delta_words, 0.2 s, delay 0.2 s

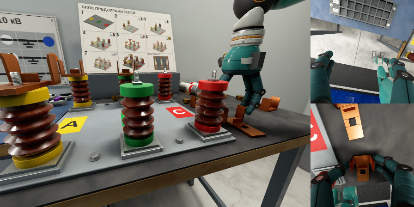R 203 106 300, 0 100 0, 99 -1 17, 56, tips 0 -37 145, 12 36 146, -12 37 147. L -535 -154 60, 0 100 -1, 89 0 46, 126, tips 0 75 145, 12 -74 147, -12 -74 147. Base. Camera 144, 0 29 96, 100 0 0

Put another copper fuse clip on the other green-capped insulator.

R left 1 down 1 tipaway 0 close 24t500527493i500478496m500478496 L right 0 B500500500
